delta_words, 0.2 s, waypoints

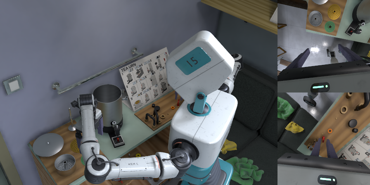R 285 1307 1473, 1 100 0, -96 1 29, 24. L -205 1093 912, 0 100 0, 51 0 86, 128. Base. Camera 1384, 1 65 76, 100 -1 0

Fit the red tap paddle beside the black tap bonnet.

R down 19 near 2 B500500500
